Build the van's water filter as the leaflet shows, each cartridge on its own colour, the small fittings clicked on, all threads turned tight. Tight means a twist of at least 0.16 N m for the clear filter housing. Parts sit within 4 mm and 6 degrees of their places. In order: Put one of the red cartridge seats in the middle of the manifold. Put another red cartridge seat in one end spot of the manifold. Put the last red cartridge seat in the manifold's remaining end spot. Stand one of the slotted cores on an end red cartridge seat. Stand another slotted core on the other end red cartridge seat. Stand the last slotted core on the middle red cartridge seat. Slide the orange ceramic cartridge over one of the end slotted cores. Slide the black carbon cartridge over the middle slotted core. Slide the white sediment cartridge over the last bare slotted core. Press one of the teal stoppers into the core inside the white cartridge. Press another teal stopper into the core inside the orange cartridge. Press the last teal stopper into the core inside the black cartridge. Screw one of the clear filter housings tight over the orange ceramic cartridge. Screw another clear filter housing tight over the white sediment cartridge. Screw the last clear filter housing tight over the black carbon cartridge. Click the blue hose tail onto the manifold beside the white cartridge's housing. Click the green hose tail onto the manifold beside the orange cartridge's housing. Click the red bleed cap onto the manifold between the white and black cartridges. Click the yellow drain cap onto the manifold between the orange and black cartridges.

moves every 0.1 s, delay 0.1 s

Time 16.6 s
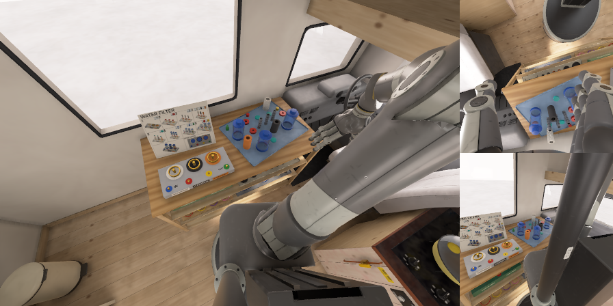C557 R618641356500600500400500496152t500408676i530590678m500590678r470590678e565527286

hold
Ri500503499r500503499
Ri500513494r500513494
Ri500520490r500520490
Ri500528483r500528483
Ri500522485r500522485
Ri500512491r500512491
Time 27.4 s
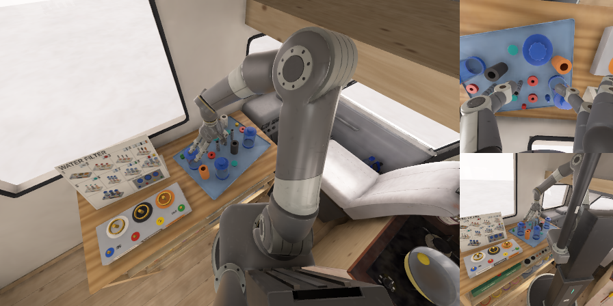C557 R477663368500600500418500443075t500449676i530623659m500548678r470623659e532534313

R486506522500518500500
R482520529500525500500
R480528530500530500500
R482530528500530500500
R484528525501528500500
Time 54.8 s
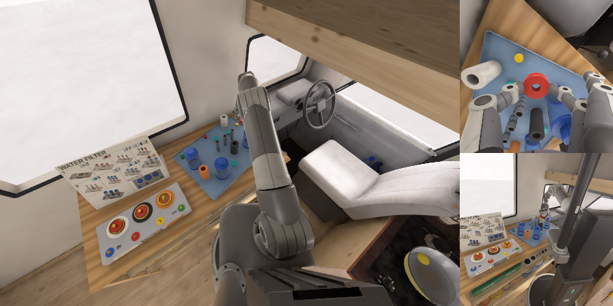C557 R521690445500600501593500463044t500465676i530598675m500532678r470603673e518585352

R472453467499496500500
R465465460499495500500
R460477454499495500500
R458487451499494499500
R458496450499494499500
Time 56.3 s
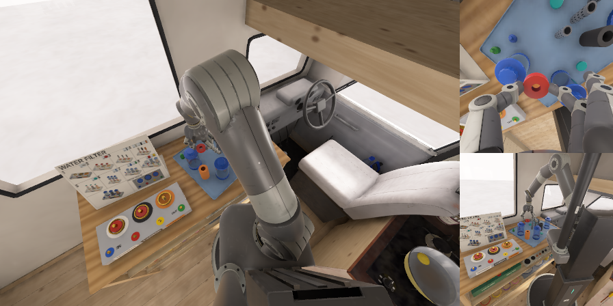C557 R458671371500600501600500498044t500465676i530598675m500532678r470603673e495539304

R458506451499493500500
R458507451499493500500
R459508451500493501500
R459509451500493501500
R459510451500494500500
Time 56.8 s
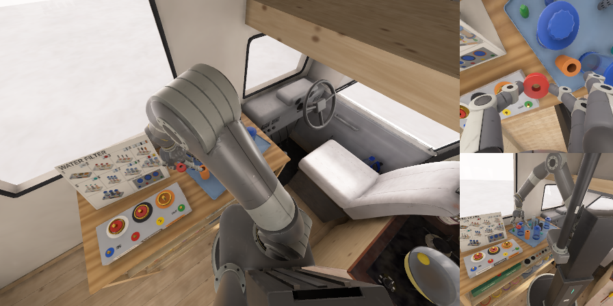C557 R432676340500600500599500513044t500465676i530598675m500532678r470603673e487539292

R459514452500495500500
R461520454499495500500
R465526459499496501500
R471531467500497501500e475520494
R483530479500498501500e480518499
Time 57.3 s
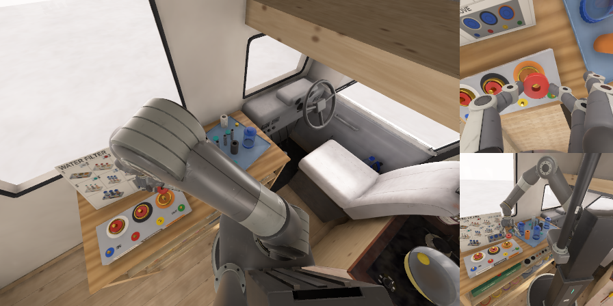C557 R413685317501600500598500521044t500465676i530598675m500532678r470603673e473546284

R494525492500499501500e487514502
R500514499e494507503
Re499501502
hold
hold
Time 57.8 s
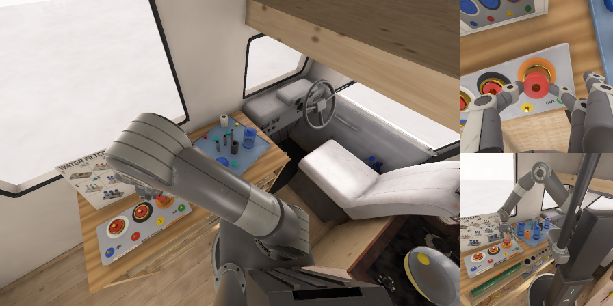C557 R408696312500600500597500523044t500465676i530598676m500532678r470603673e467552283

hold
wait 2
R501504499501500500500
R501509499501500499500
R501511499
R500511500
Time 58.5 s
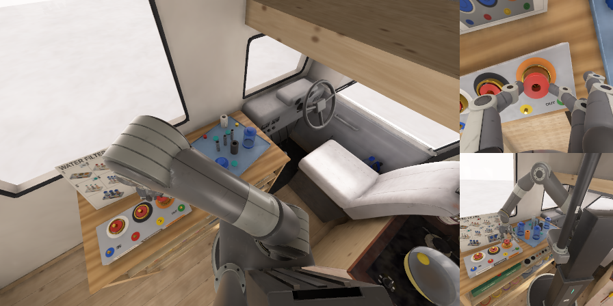C557 R408698311501600501597499523044t500465676i530598676m500532678r470603673e465553283

R500511500
R501511500
R500506500
hold
hold
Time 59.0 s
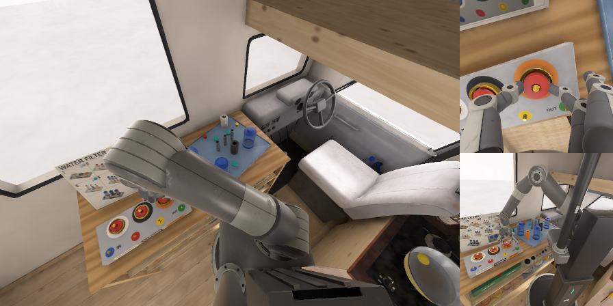C557 R408703311501600501597499523044t500465676i530598676m500532678r470603673e463556284

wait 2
R500501500t500507499m500489498r500503498
Rt500501500m500499500r500501500
Rt500498500m500501500
R501499500t500497500m500503500
R501489500t500496500m500504500
R501475501t500492500i500508496m500508500r500506496
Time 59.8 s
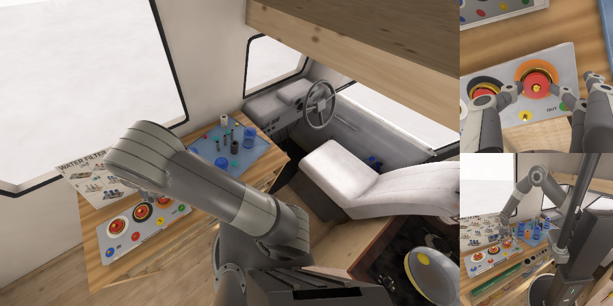C557 R408703311501600501597499523049t500462676i530598676m500534678r470603673e463556284

R505459505500497500500i500515491m500508500r500513491
R511449512500494500500i500519487r500516488
R520450524500488500500i500516488r500514489
R529457535500481500500i500512490r500510492
R535469544500474499500i500508493r500506495
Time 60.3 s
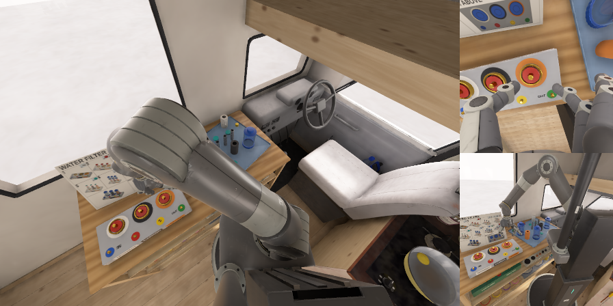C557 R412684315500600501595500530064t500455676i530613666m500542678r470616664e476543283

R539481548500469499500i500505496r500503497
R540491548499467499500r500501499
R539497547499465499500r500503497
R538501546500464500500
R536504544500464500500
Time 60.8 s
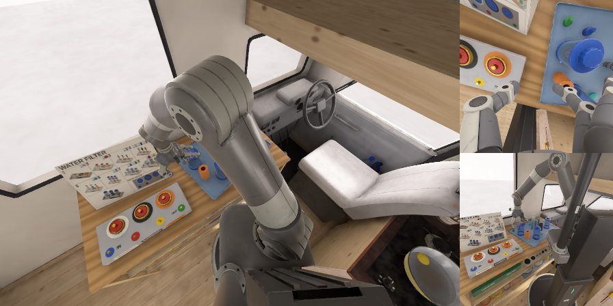C557 R432672340500600501565500576065t500455676i530625657m500543678r470621660e492537296

R535505542500464499500
R534505541500464500500
R534505541500464500500
R535505541500464500500
R534505541500464500500
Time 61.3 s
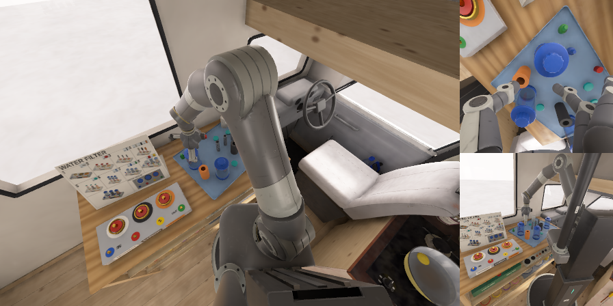C557 R454674366499600500493500600065t500455676i530624657m500543678r470622659e504539311

R534505541501464500500
R535505542501464500500
R535505543500464499500
R536506544500464499500
R538507546501464500500
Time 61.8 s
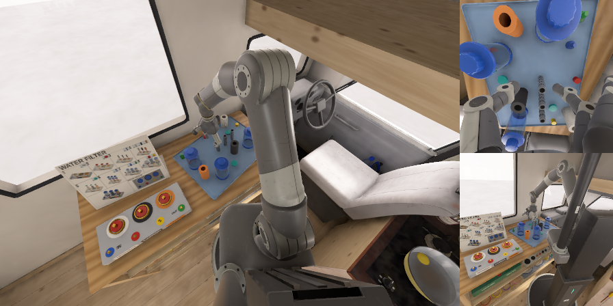C557 R471677387499600500435500576065t500455676i530624657m500543678r470622659e516546326

R541509548501465500500
R541510548500467500500
R538513547500470500500
R534516542501475500500
R524517529501484500500
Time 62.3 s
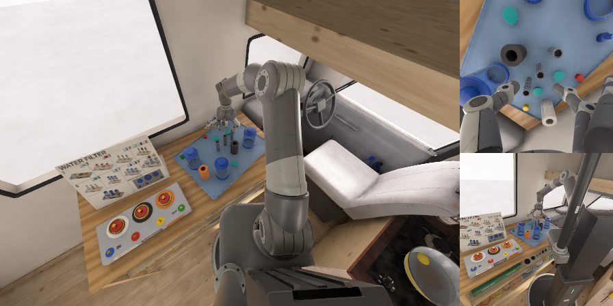C557 R493681413500600499402500519065t500455676i530624657m500543678r470622659e531560341

R513516516501492500500
R504510506
R501503501
hold
hold
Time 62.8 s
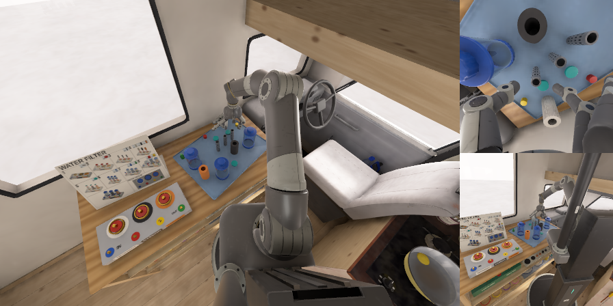C557 R502689425500600500400500498065t500455676i530624657m500543678r470622659e535568347

hold
hold
hold
R500505500t500505500m500495500r500502498
R500511501
R500517502t500505500m500495500
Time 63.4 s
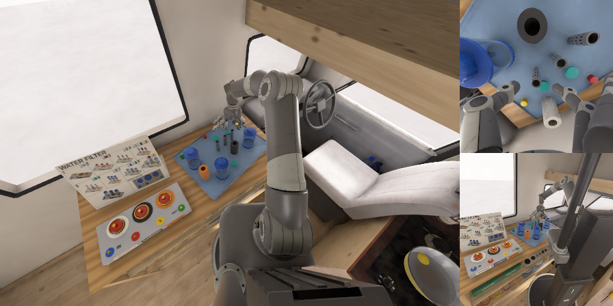C557 R502691425500600500400500498062t500456676i530624657m500541678r470622659e534568347

R500519501t500505500m500495500r500503497
R500517500t500505500m500495500
R500512500t500505500m500495500
R500507500t500505500m500495500
R500504500t500505500m500495500
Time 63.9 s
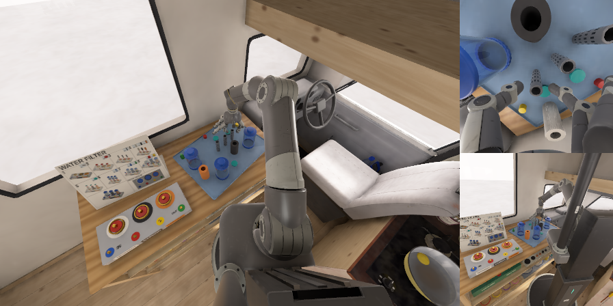C557 R502699425500600500400500498048t500463676i530624657m500534678r470621660e534574350

Rt500505500m500495500
Rt500505500m500495500
Rt500505500m500495500
Rt500505500m500495500
Rt500505500m500495500
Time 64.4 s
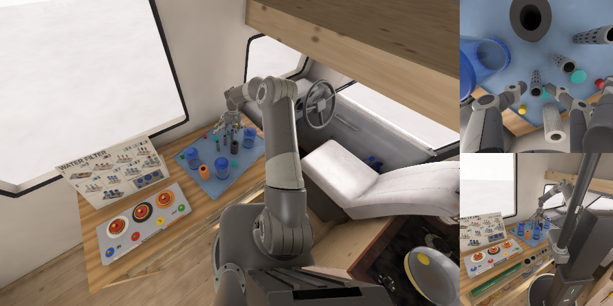C557 R502700425500600500400500498034t500470676i530624657m500527678r470621660e534574350

Rt500505500m500495500
Rt500505500m500495500
Rt500505500m500495500
Rt500505500m500495500
R500498500t500502499m500496499
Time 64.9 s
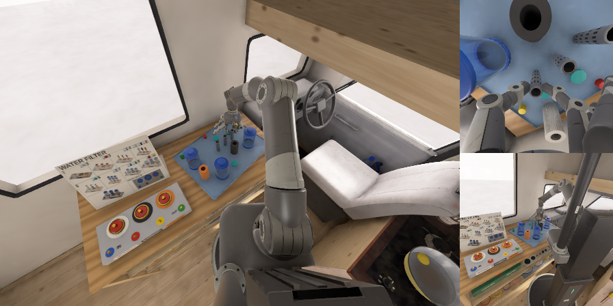C557 R502700425500600500400500498022t500476676i530624657m500521678r470621660e534574350

R500491500t500505498i500495504m500491496r500501499
R500482499t500508497i500493506m500485494r500497503
R500476499t500509496i500493506r500493505
R500476500t500510497i500492506m500485495r500492506
R500486500i500492506r500492506
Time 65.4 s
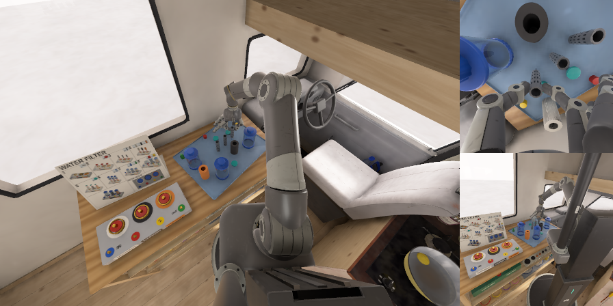C557 R502693425500600501400500498019t500477676i530619662m500519678r470617664e534570348

Ri500492506r500492505
Ri500492505r500493505
Ri500492505
R500498500i500493504r500496502
R500488500i500493504r500501499e504496497
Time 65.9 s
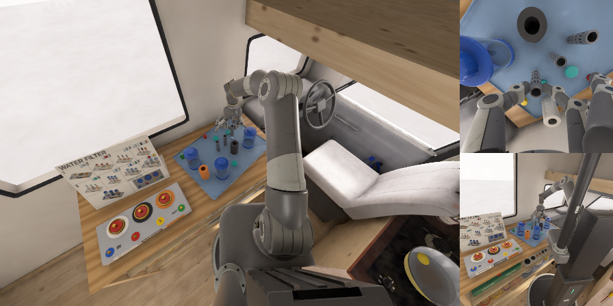C557 R502689425500600500400500498019t500477676i530606671m500519678r470607671e534568347

R500475499
R497459496i500495502r500498501
R492448491
R482447483i500497501
R473451474i500496501r500497502
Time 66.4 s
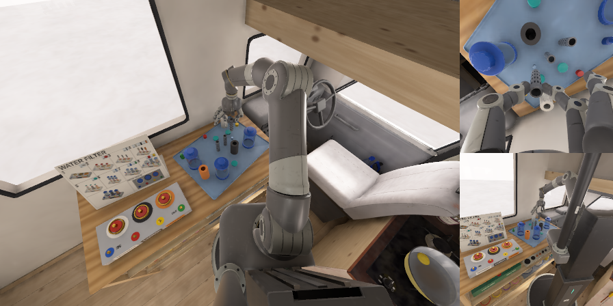C557 R499669422500600501400500498019t500477676i530598675m500519678r470603673e535559341

R466461465499499499500
R460472459
R457483456499499500500r500500499
R455490455
R455496454499499500500r500500499
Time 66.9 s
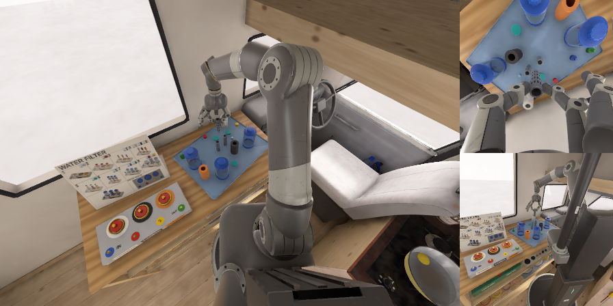C557 R481653404500600501400500497019t500477676i530594676m500519678r470601674e528544326

R455500454r500496502
R455503454500499500500r500494503
R455504455
R455504454499499500500
R455503454499498501500
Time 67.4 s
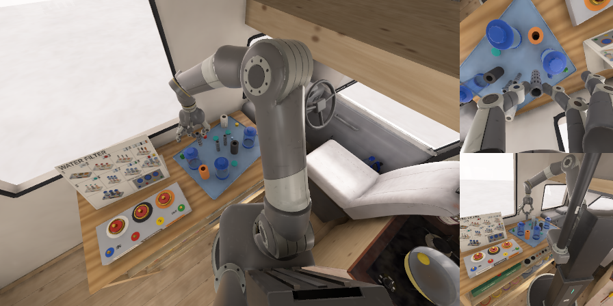C557 R453653376501600501400501495019t500477676i530594676m500519678r470596676e519538317

R455503454
R455503454500499500500
R455504454500499500500
R455504454500498501500
R455503455
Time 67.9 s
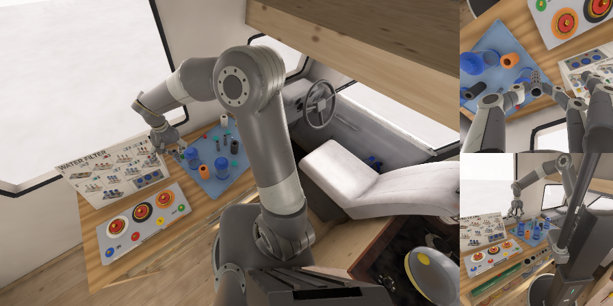C557 R428655350501600500400501493019t500477676i530594676m500519678r470595676e507538311

R455503455
R455504454499499500500
R456504454500498500500
R456503455500498501500
R456503454
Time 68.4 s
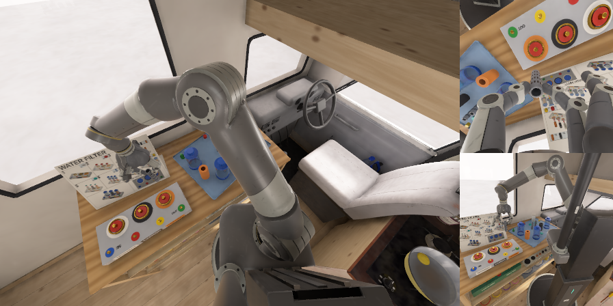C557 R403657324501600500400501490019t500477676i530594676m500519678r470595676e491543307

R455504454
R455505454500499500500
R455506455
R455508455500499501500
R456512456
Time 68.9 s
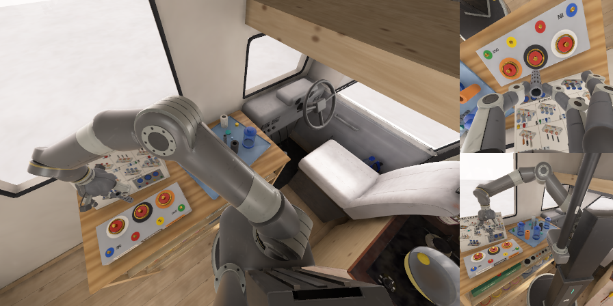C557 R377660298501600500401501489019t500477676i530594676m500519678r470595676e471554299

R458516457500499501500
R462524461
R469530468500499501500
R482530482
R493524494
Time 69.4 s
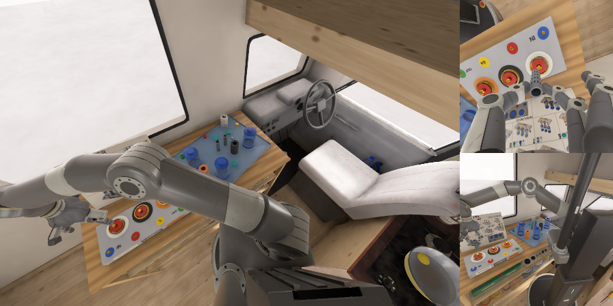C557 R357673277502600500401502487019t500477676i530594676m500519678r470595676e452574286

R499512500
hold
R500499500
R500500500500500501500
hold
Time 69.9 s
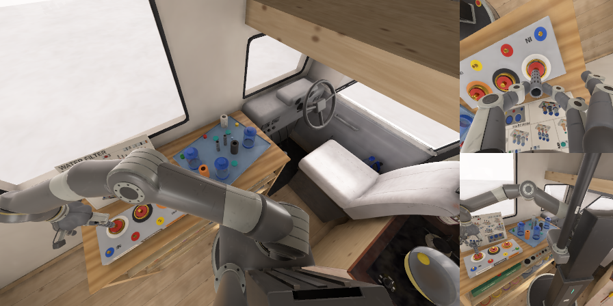C557 R356678277500600500401500487019t500477676i530594676m500519678r470595676e450578285

hold
hold
R499504500
R499508501
R499510501
R500510500500500501500
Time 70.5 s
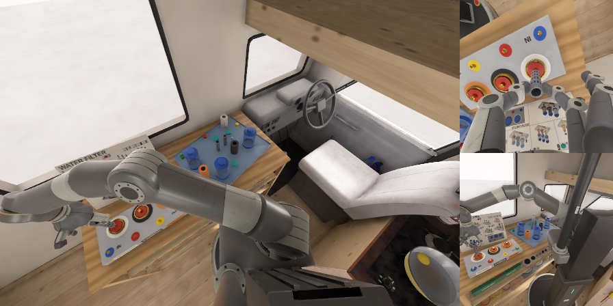C557 R356680277500600500401500487019t500477676i530594676m500519678r470595676e449579285

R502510500e500503507
R502509500499500501500e501502508
R501506501
R501501500500500501500
R500499500
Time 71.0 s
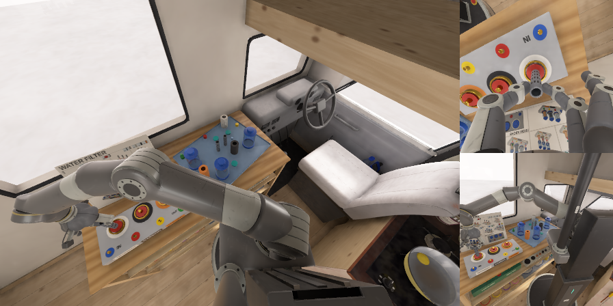C557 R356685277499600499401499487019t500477676i530594676m500519678r470595676e449581287

R500499500
hold
hold
R501500500t500507498m500489496
Rt500502499m500496499
R500501500t500499500m500501500
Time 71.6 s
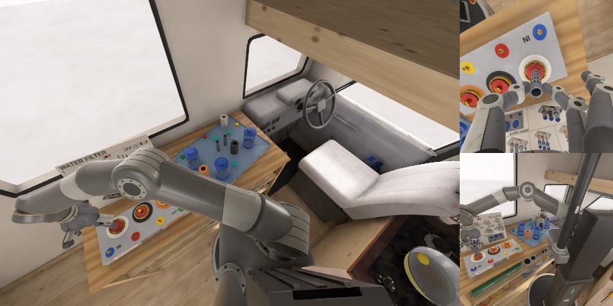C557 R356685277498600500401498487019t500477676i530594676m500519678r470595676e449580287

R500498500t500498500m500502500
R500489500t500497500m500503500
R501477501t500496500m500504500
R505462505t500488500i500513493m500512500r500514492
R511452510t500490500i500522488r500519489
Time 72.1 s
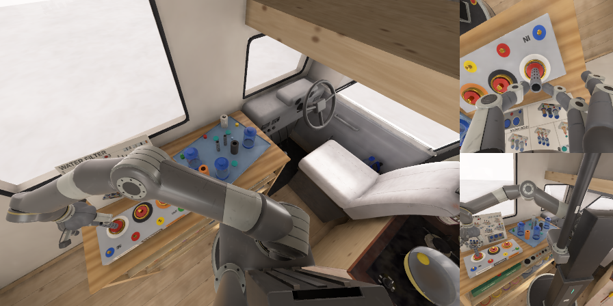C557 R356680277498600500401498487026t500474676i530594676m500523678r470595676e450578287

R521453520r500523485
R531462531i500513492r500517488
R538476540i500511492r500511492
R543489544i500509493r500506495
R544500544
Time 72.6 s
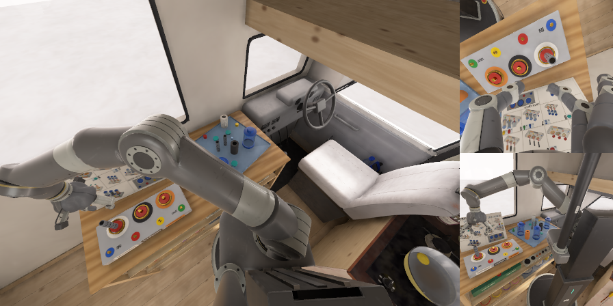C557 R369659290497600500401497487046t500464676i530618662m500534679r470622659e465559294

R544505544i500502498r500501499
R544507545r500504496
R544506545i500502498
R544506544500501498500
R544506544
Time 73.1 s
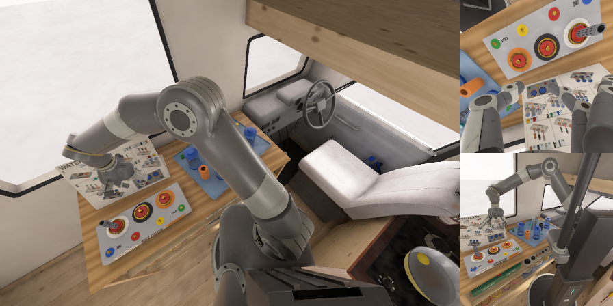C557 R394661315497600500401497487047t500464676i530622659m500534679r470622659e483547305

R543507544
R544506544
R544506544e527496515
R543506545
R544507545
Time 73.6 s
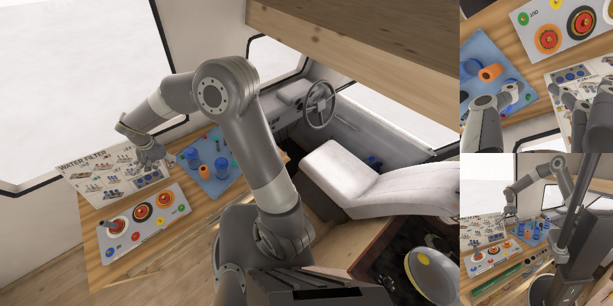C557 R418664340498600500401498488047t500464676i530623659m500534679r470622659e499543313

R544507544
R543507543
R544507544
R544506544501501499500
R543506544
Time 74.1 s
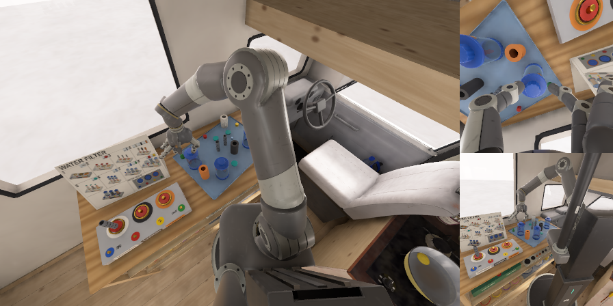C557 R440668362499600499401499488047t500464676i530623659m500534679r470622659e512543321

R543506544
R544507545
R544507544
R543507544
R543511543
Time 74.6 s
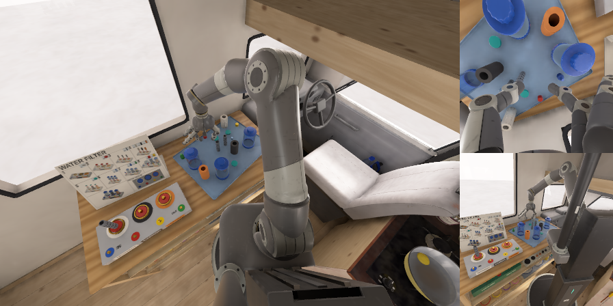C557 R467672389499600500401499488047t500464676i530623659m500534679r470622659e523547329

R542515542
R537523538
R529529530
R517528517
R506523507501500499500
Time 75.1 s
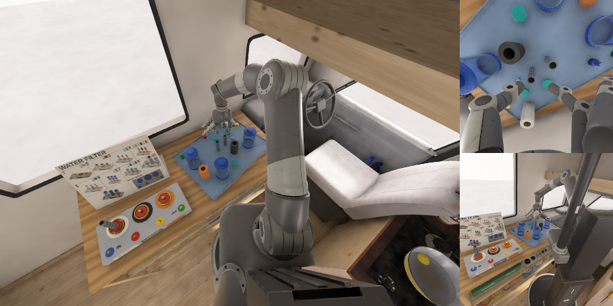C557 R487681409499600500401499488047t500464676i530623659m500534679r470622659e531559340

R501512501
hold
hold
R500500500
hold
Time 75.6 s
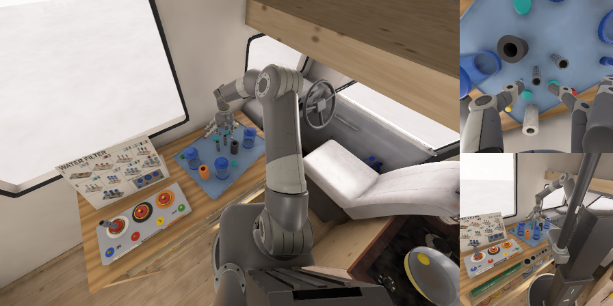C557 R490689413500600500401500489047t500464676i530623659m500534679r470622659e531562343

hold
hold
R500505499t500505500i500502498m500495500r500503498
R499512499m500494500
R499517500t500505500m500494500
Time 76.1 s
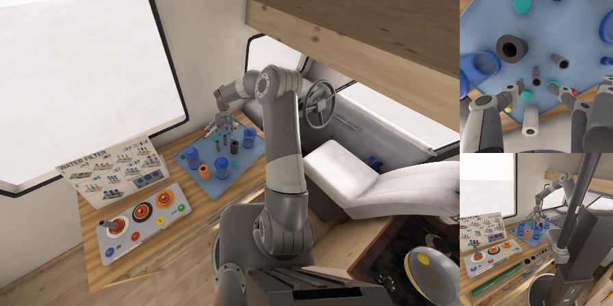C557 R490690413500600500401500489045t500465676i530622659m500533679r470623659e531563343

R500519500t500505500m500494500
R500516500t500505500m500494500
R500513500t500505500m500494500
R500508500t500505500m500494500
R500504500t500505500m500494500
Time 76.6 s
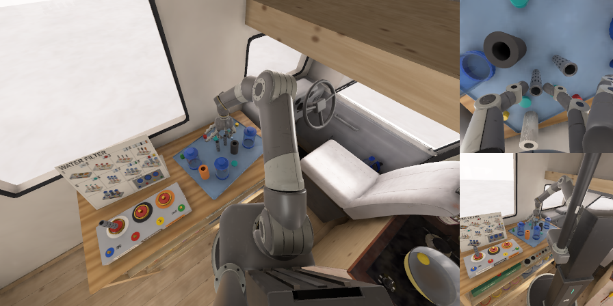C557 R490699413500600500401500488027t500473676i530622660m500523679r470625657e530568346

Rt500505500m500494500
Rt500501500m500498499
Rt500504499i500502498m500493497r500498502
R500499500t500507497i500498502m500487495r500493506
R500491499t500510496i500494505m500484494
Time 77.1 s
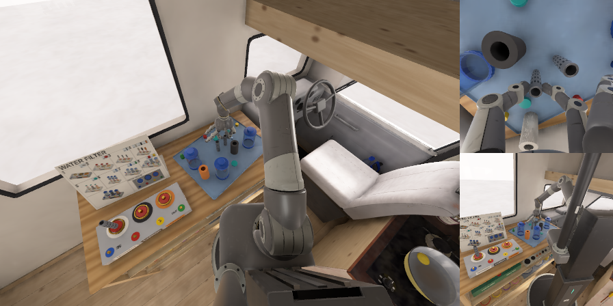C557 R490700413500600500401500489021t500475676i530621660m500519678r470624658e530568347

R500482499i500492506m500485494r500492506
R501476500t500510497i500491507m500485494r500492506
R500476501i500493505r500492506
R500485500i500493505r500492505
Ri500496502r500492505
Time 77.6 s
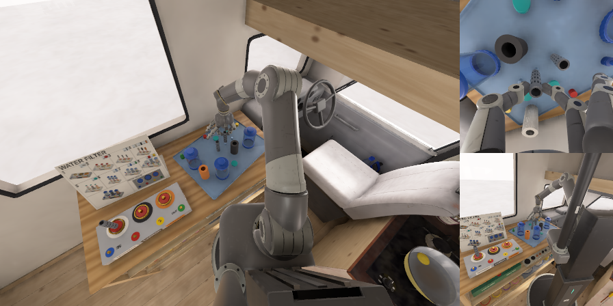C557 R490689413500600501401500488019t500477676i530611668m500519678r470612667e530563343

R500500500i500497502r500492505
Ri500498501r500492505
R500498500i500496502r500492505
R500489500
R499477499
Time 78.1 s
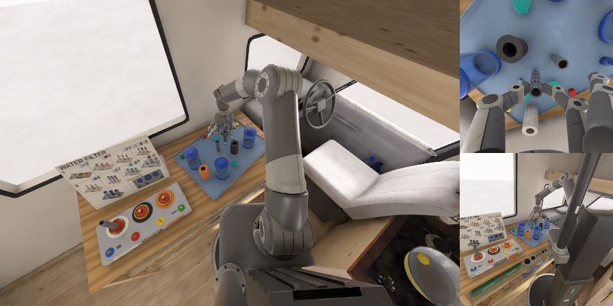C557 R490689413500600500401500489019t500477676i530605672m500519678r470601674e531562343

R496463495i500496502r500499500
R492454488e503476481
R483452478i500496502
R475458468i500496502r500498501
R467468461
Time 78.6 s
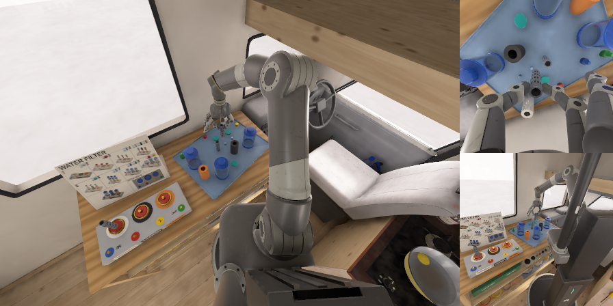C557 R485669407500600501401500489019t500477676i530600674m500519678r470598675e531551334

R464477456
R463485454
R462491453
R461496452
R461499452
